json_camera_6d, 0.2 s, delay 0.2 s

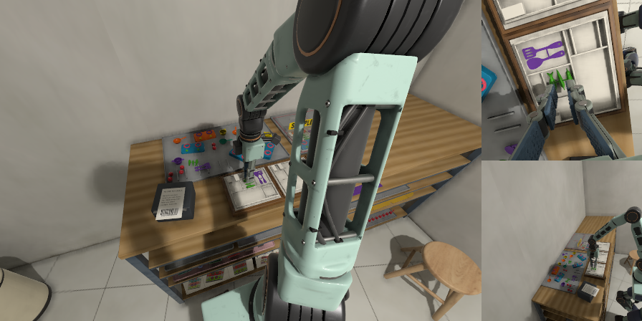R 28 55 702, 0 71 71, 31 67 -67, 18. Base. Camera 603, 0 -71 -70
{"arm": {"position": [0.028, 0.055, 0.702], "rotation": [0.951, -0.219, 0.219, 0.310, 0.672, -0.673], "gripper": 0.018}, "base": [0.000, 0.000, 0.000]}

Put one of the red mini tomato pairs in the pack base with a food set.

{"arm": {"position": [0.028, 0.065, 0.712], "rotation": [0.952, -0.217, 0.217, 0.307, 0.673, -0.673], "gripper": 0.018}, "base": [0.000, 0.000, 0.000]}
